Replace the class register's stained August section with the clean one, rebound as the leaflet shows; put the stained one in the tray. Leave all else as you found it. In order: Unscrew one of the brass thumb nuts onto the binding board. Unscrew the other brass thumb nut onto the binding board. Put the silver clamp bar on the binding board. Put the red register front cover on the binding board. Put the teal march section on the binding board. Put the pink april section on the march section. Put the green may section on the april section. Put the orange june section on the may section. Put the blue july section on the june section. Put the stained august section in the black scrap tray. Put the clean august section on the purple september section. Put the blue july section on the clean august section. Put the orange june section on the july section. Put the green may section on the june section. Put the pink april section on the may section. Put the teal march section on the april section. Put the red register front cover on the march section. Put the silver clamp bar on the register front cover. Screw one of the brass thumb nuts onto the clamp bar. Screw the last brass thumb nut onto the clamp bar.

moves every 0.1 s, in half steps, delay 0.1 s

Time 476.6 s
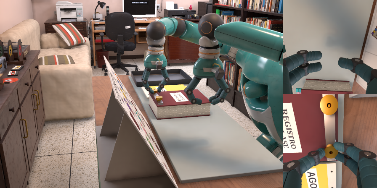C520 R516598535500600500404500471015t500484644i512515645m488516646e542546605 L551584463501600501402501482027t500523629i512479630m488479630e613545427

R497500506501388499500
R497500506501388499500
R496500504500390500500e497506500
R496500504500390500500
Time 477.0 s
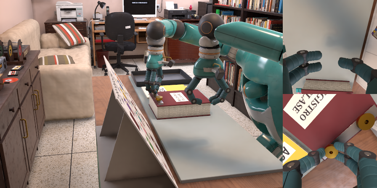C520 R516598535500600500458500409015t500484644i512515646m488516646e541548606 L551584463501600501402501482027t500523629i512479630m488479630e613545427

R494500503501390499500t500521490i500483493m500482493
R496500501501390499500
R496500501500390500500t500520491i500483493m500483493e497508497
R496500501500390500500i500484493
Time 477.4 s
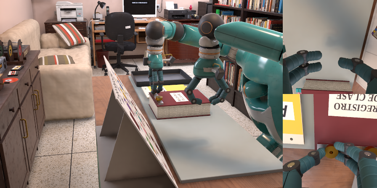C520 R516598536500600500539500408015t500484644i512515646m488516646e540551605 L551584463501600501402501482027t500523629i512479630m488479630e613545427

R497500500501390501500t500519491
R496500498501390501500e499506496
R497500500500390500500
R499500499500390500500
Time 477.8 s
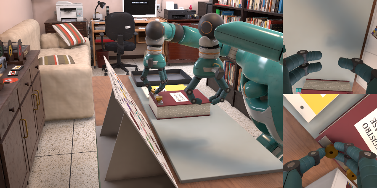C520 R515598535500600500594500466015t500484644i512515646m488516646e540552605 L551584463501600501402501482027t500523629i512479630m488479630e613545427

R499500499501390499500e500506497
R499500499501390499500
R500500497500390500500
R501500499500390500500e500504500
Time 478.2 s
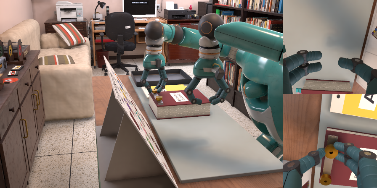C520 R515598535500600500593500538015t500484644i512515646m488516646e540554604 L551585463501600501402501482027t500523629i512479630m488479630e613545427

R501500499500396500500
R500500500500434500500
hold
hold
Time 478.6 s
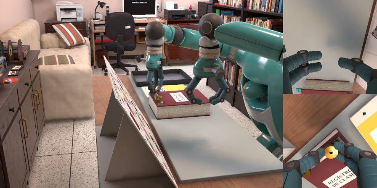C520 R515598534500600500546500589015t500484644i512515646m488516646e539555603 L551584463501600501402501482027t500523629i512479630m488479630e613545427

hold
R500500500500504500500t500511496i500492497m500491497
R500500500500514500500t500499500i500499500m500499500
R499500501500546500500t500499500i500501500m500501500
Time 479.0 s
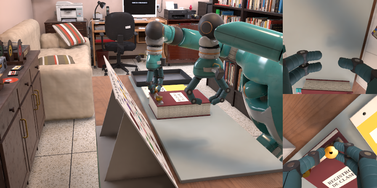C520 R515597535500600500549500587016t500483645i512515646m488517646e539555603 L551584463501600501402501482027t500523629i512479630m488479630e613545427

R499500501499580501500t500498500i500503500m500503500e503490506
R499500501499598501500t500497500i500504500m500504500
R499500501500606500500
R500500500500610500500i500503500
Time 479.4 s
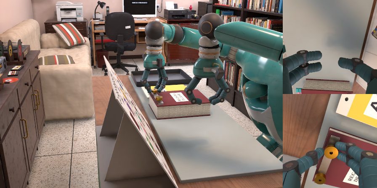C520 R515597535500600500590500544023t500480645i512519646m488521647e540554604 L551584463501600501402501482027t500523629i512479630m488479630e613545427

R501500501500610500500i500501500e501492501
R500500503500610500500i500501500
R500500503500610500500t500499500e503488503
R501500501500610500500t500498500i500501500m500501500
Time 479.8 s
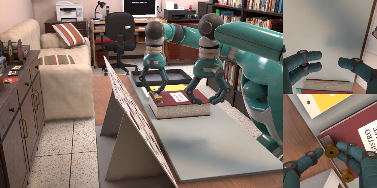C520 R515598535500600500593500463026t500479645i512521646m488522647e540553605 L551584463501600501402501482027t500523629i512479630m488479630e613545427

R501498501501610501500i500502500
R501498501500610500500e504486504
R501500501500610500500
R501500501500610500500
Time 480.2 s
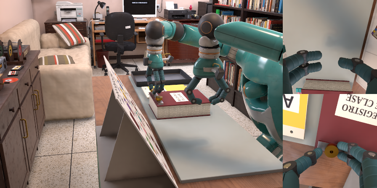C520 R515597536500600500535500406029t500477645i512522646m488522647e540551605 L551584463501600501402501482027t500523629i512479630m488479630e613545427

R503502500500610500500t500499500
R503500500500612500500e504484502
R503500500500612500500
R501498499500610503500
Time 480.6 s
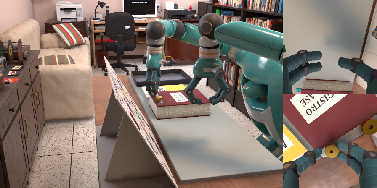C520 R516597536500600500454500411030t500476645i512523646m488522647e541548605 L551584463501600501402501482027t500523629i512479630m488479630e613545427

R501500499501610501500
R500500497500610500500e504486496
R500500497499610501500
R500500497499610501500
